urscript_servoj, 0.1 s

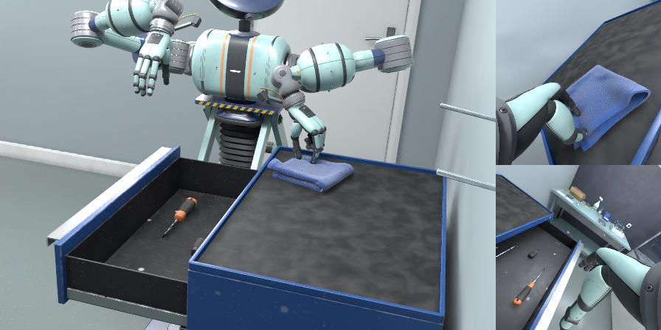R joints 112 33 -76 107 -101 99 -108, 517 -89 342, 0 0 -100, 100 0 0, 96, tips 15 -12 123, 21 106 124, 4 106 125, -13 107 122. L joints 128 52 -122 126 80 -104 132, 459 309 187, 0 2 -100, -39 -92 -2, 15, tips 15 -26 124, 15 -68 125, 7 -43 75, -10 -40 66. Torso joints 322. Camera 1979 574 779, -89 -25 -38, -29 96 6
servoj([1.9521, 0.5757, -1.3308, 1.8754, -1.7696, 1.7223, -1.8854]) # right
rq_move(0) # right
set_thumb([0.015, -0.012, 0.123]) # right
set_index([0.021, 0.106, 0.124]) # right
set_middle([0.004, 0.106, 0.125]) # right
set_ring([-0.013, 0.107, 0.122]) # right
servoj([2.2380, 0.9052, -2.1207, 2.1952, 1.4017, -1.8116, 2.3117]) # left
rq_move(214) # left
set_thumb([0.015, -0.026, 0.124]) # left
set_index([0.015, -0.068, 0.125]) # left
set_middle([0.007, -0.043, 0.075]) # left
set_ring([-0.010, -0.040, 0.066]) # left
set_torso([0.322])

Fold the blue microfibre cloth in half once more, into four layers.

servoj([1.9520, 0.5744, -1.3311, 1.8739, -1.7698, 1.7225, -1.8857]) # right
servoj([2.2375, 0.9140, -2.1243, 2.1918, 1.3936, -1.8089, 2.3000]) # left
rq_move(226) # left
set_thumb([0.015, -0.031, 0.123]) # left
set_index([0.015, -0.064, 0.124]) # left
set_middle([0.007, -0.043, 0.073]) # left
